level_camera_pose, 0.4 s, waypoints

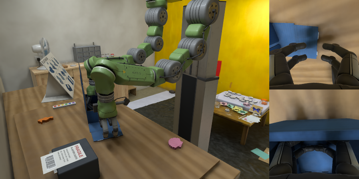R -222 434 885, -2 100 -1, 95 2 33, 0, tips 18 -7 126, 18 7 126, -18 7 126, -18 -6 127. L -115 393 602, -4 99 13, 33 14 -93, 39, tips 18 28 131, 18 -27 131, -18 -27 131, -18 27 130. Base. Camera 442, -1 34 94, 100 2 0
R444609471498600499595502533000t500500500i500500500m500500500r500500500 L471598400496599513533514407039t500500500i500500500m500500500r500500500 B500500500

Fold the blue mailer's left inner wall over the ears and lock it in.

R446612472500600500595500533000t500499502i500499501m500499501r500501501 L471603401496599513533514407039t500501500
